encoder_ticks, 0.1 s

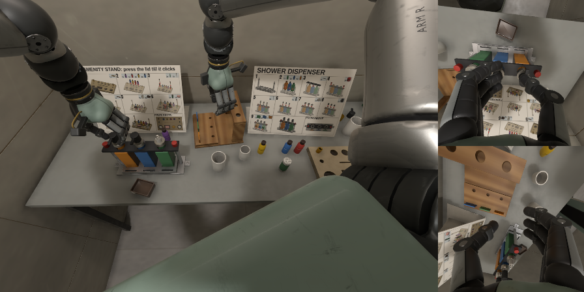R joints 125 35 -125 100 -72 25 -34, 548 -233 249, -1 0 -100, -100 -8 1, 45, tips 0 -32 145, 23 30 146, 0 30 146, -23 30 147. L joints 123 20 -121 96 -69 28 49, 556 119 253, 1 0 -100, 40 92 0, 30, tips 0 25 145, 23 -23 147, 0 -23 147, -23 -23 147. Torso joints 751. Base. Head -26 55. Camera 122 -29 667, 51 -25 -82, -43 -90 0
3467,2450,623,3187,1230,2332,1656,45,0,-32,145,23,30,146,0,30,146,-23,30,147,3442,2280,672,3137,1268,2363,2602,30,0,25,145,23,-23,147,0,-23,147,-23,-23,147,751,0,0,2048,1757,2673

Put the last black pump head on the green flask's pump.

3466,2451,623,3186,1231,2332,1655,44,0,-32,144,23,30,146,0,30,146,-23,31,146,3442,2278,672,3136,1268,2363,2602,30,0,25,145,23,-23,147,0,-23,147,-23,-23,147,751,-18,-44,2049,1758,2673
